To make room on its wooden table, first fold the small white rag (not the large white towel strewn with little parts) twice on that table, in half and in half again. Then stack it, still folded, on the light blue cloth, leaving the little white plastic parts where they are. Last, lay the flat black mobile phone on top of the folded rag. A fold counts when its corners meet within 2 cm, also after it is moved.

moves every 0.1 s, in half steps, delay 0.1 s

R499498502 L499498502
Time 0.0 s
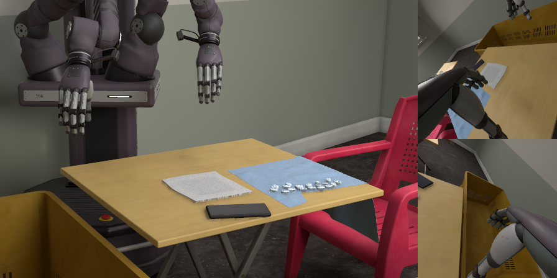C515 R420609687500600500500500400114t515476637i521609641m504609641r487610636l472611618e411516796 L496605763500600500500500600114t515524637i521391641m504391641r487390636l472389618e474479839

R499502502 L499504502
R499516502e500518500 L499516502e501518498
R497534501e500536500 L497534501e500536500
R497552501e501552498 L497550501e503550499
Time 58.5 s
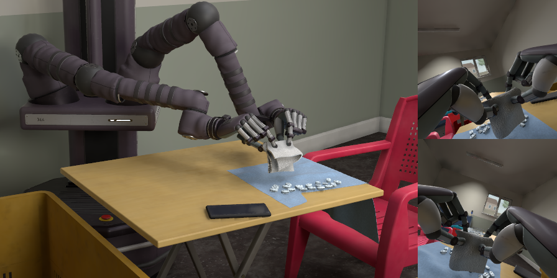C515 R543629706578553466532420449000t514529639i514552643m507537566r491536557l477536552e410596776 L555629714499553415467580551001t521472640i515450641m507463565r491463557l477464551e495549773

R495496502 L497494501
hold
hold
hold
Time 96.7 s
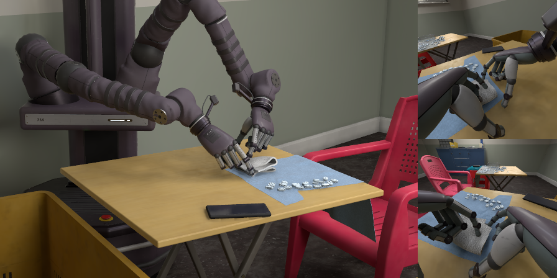C515 R522650728545583532555503416068t515485640i515600640m507535580r491532570l478532563e398593766 L524645742454588485469500595061t515511640i515405641m506465579r491468570l477468562e485527782

L505496498e498506492
Ri499500500
hold
hold
hold
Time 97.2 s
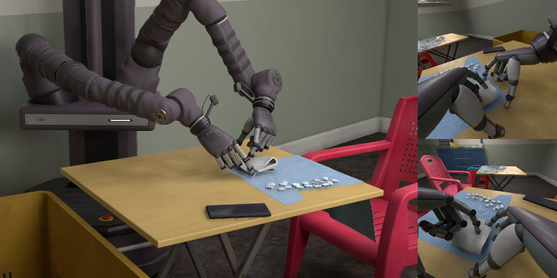C515 R522650728545583532555503416068t515485640i515600640m507535580r491532570l478532563e398593766 L525644741454588485469500595061t515511640i515405641m506465579r491468570l477468562e484528781

Ri499500501 L500486500504498502500t500503500i500496500
L504474500507498504500t501508500i500490500
L518462492512500504500
Ri499501500 L532462479514500503500t500505499
L548472462516500504500i500499500
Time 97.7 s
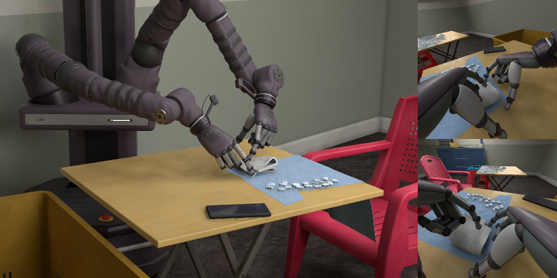C515 R522650728546583532555503416067t515485640i515599641m507535580r491532570l478532563e398593766 L526641741453587488468496595073t515519639i515396641m506465579r491468570l477468562e484526783

L555490452515500506500
Ri499501499 L549514456
R498502504502500501500 L535532464
R498502504 L518540480
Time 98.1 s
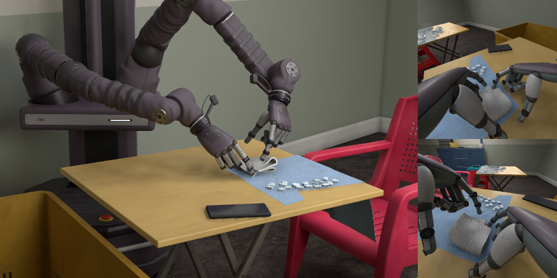C515 R522650728546583532555503416067t515485640i515599641m507535580r491532570l478532563e398593766 L535639734450587496469486594075t515521639i515395641m506465579r491468570l477468562e486532779

L506538492
L496528503
L493516505
L489506508
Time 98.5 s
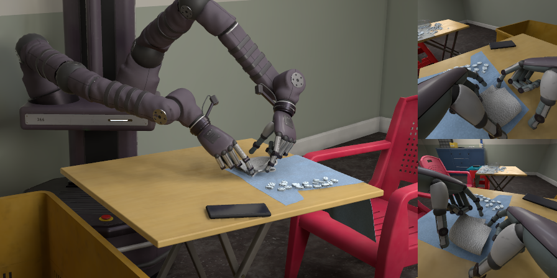C515 R522650728546583532555503416068t515485640i515599640m507535580r491532570l478532563e398593766 L538646731450586496469486594075t515521639i515395641m506465579r491468570l477468562e489538776

L485500508
Ri498501500 L485496508
L485496508e488496496
L485496508
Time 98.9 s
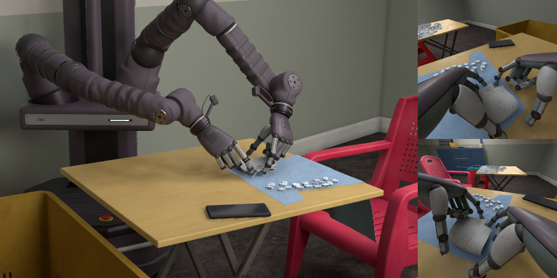C515 R522650728546583533555503416068t515485640i515600640m507535580r491532570l478532563e398593766 L535647732450586496469486594075t515521639i515395641m506465579r491468570l477468562e488537776

L483496507
L485494508
L487496507
Ri499500501 L488496505
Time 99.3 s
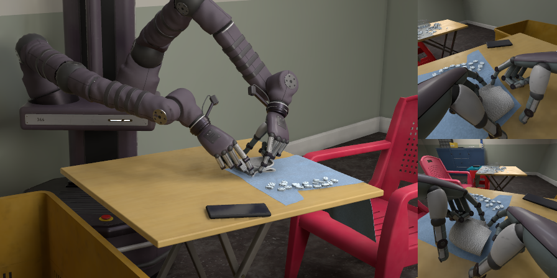C515 R522650728546583533555503416068t515485640i515600640m507535580r491532570l478532563e398593766 L533646733450586496469487594075t515521639i515395641m506465579r491468570l477468562e486536776

L488498505i500501500
hold
hold
Li500501500
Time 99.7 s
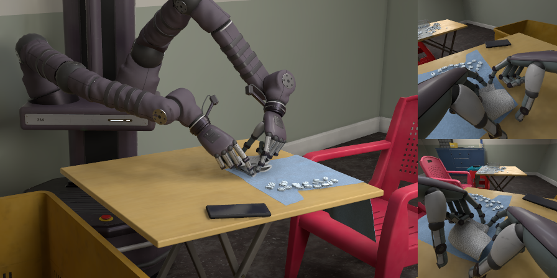C515 R522650728546583532555503416067t515485640i515599641m507535580r491532570l478532563e398593766 L531646734450586496469486594075t515521639i515395641m506465579r491468570l477468562e485534776

hold
Ri499501499
R498500504
R499492502
R498482499503502504500i499501500
R496470498
R492460498
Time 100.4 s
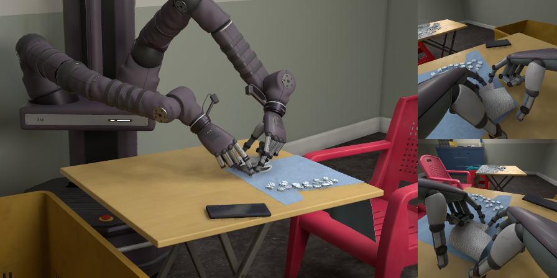C515 R522648728545583533554504416068t515485640i514600640m507535580r491532570l478532563e398592766 L531646734450586496469486594075t515521639i515396641m506465579r491468570l477468562e485534776

R487452502i501499500
R484450512
R477456535
R467466557
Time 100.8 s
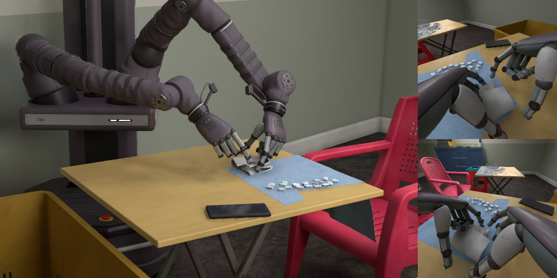C515 R520640729545583533554504416068t515485640i515600640m507535580r491532570l478532563e396587764 L531646734450586496469486594075t515521639i515396641m506465579r491468570l477468562e485534776

R460484570
R461498572
R470512561
R479520543
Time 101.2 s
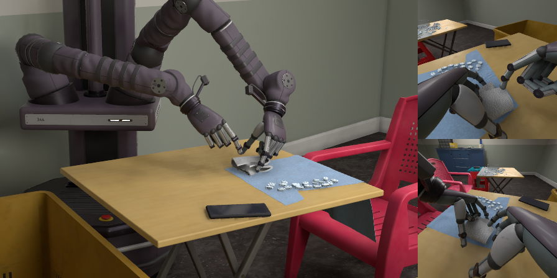C515 R514638741545583533554504416068t515485640i515599640m507535580r491532570l478532563e386577759 L531646734450586496469486594075t515521639i515396641m506465579r491468570l477468562e485534776

R489524524
R495522513
R500516504
R503508499
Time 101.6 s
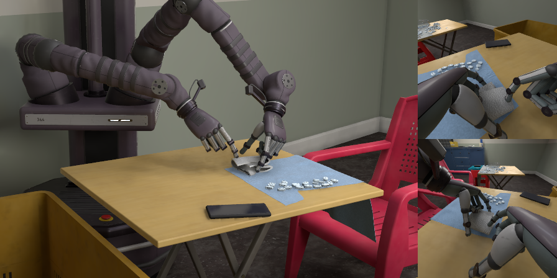C515 R512642745545583533554504416068t515485640i515599640m507535580r491532570l478532563e384575758 L531646734450586496469486594075t515521639i515396641m506465579r491468570l477468562e485534776

R506502494
R507500490
R508498489
R510498490
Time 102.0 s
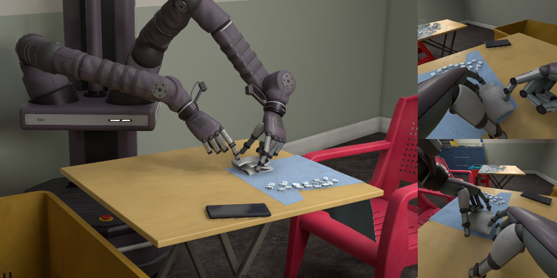C515 R513643743545583533554505416068t515485640i515599640m507535580r491532570l478532563e385577758 L531646734450586496469486594075t515521639i515396641m506465579r491468570l477468562e485534776

R511498488
R510500490
R510500490
R509498491
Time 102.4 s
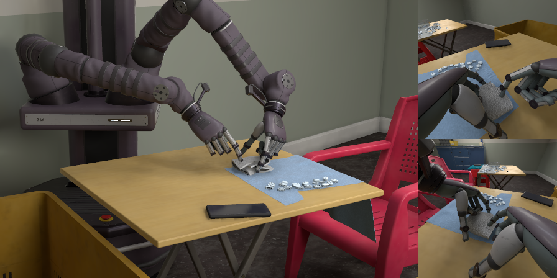C515 R515643741545583533554505416068t515485640i515599640m507535580r491532570l478532563e387579759 L531646734450586496469486594075t515521639i515396641m506465579r491468570l477468562e485534776

R508498493
R507498495
R506498497
R503498499
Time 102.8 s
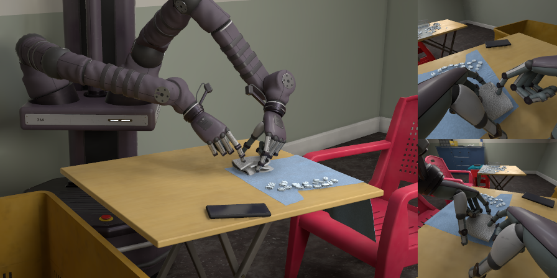C515 R517643740545583533554505416068t515485640i515599640m507535580r491532570l478532563e389581760 L531646734450586496469486594075t515521639i515396641m506465579r491468570l477468562e485534776

hold
hold
R497500501
R500504500
R504506497
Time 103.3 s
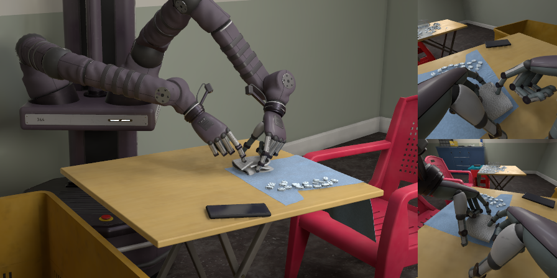C515 R517644739545583533554504416068t515485640i515599640m507535580r491532570l478532563e390581760 L531646734450586496469486594075t515521639i515396641m506465579r491468570l477468562e485534776

R506504497
R507502495
R507500495
R508500493
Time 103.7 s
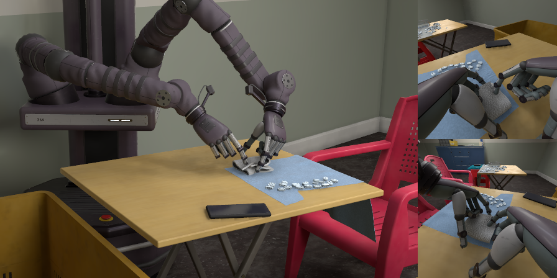C515 R519645738545583533554505416067t515485640i515599640m507535580r491532570l478532563e391583761 L531646734450586496469486594075t515521639i515396641m506465579r491468570l477468562e485534776

R509498496
R509498496
R508498498
hold
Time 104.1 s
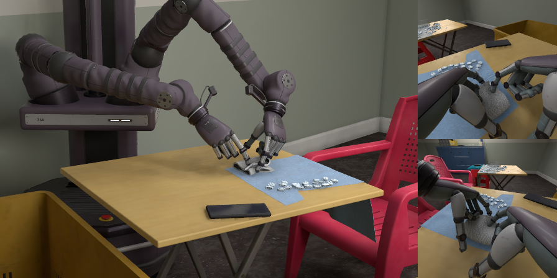C515 R520645738545583533554505416067t515485640i515599640m507535580r491532570l478532563e393585762 L531646734450586496469486594075t515521639i515396641m506465579r491468570l477468562e485534776

hold
hold
R499490502
R499482502i500501500
R497474501 L501496498
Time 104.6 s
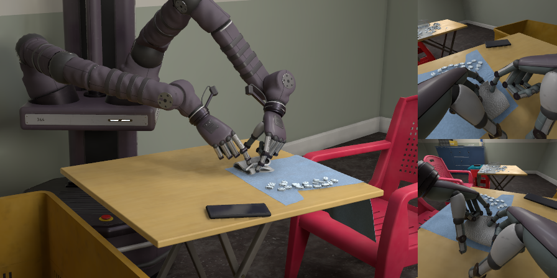C515 R521645737545583533554505416067t515485640i515599640m507535580r491532570l478532563e394585763 L531646734450586496469486594075t515521639i515396641m506465579r491468570l477468562e485534776

R495472497 L505496496
R490470493 L512494490
R488472484 L518492487
R487476473 L522484489
